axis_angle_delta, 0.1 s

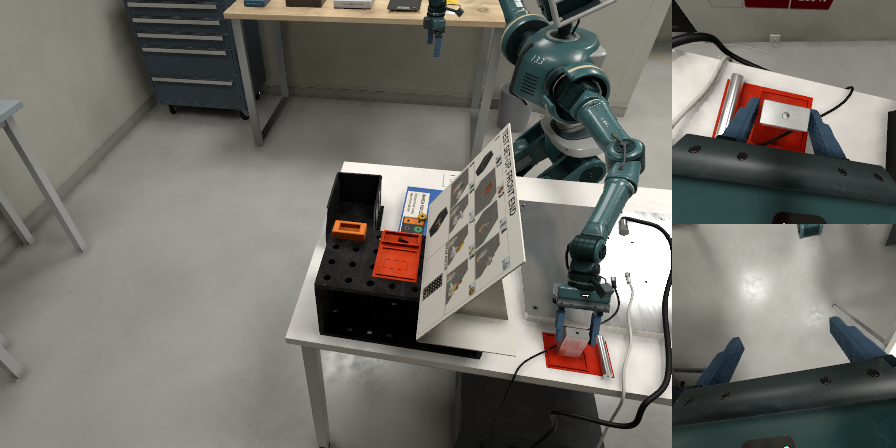R 369 -307 268, 0 0 -100, 0 100 0, 110. L 281 894 64, 16 60 -78, 96 -27 -1, 61. Base. Camera 836 1479 1022, -2 -73 -68, -100 7 -4

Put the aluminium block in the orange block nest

left position: 0.0 0.0 0.0; rotation: -0.98 0.22 0.00 0.5; gripper: 3.5
base: 0.0 0.0 0.0
